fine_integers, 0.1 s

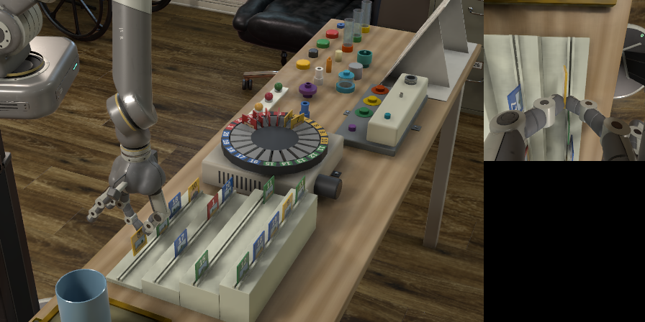R 374 -241 105, 0 0 -100, -92 40 0, 0, tips 0 -11 175, 30 111 168, 0 9 177, -30 108 170. Base. Camera 678 -1537 1104, -6 84 -54, 100 7 0
37381,-24139,10547,-17220,26234,19,0,0,-1147,17513,3034,11095,16786,0,936,17740,-3034,10770,17047,0,0,0

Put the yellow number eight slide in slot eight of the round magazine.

40537,-20277,12276,-16558,26718,152,0,0,-149,17088,3034,10288,17284,0,-682,17015,-3034,10884,16959,-11,0,-1
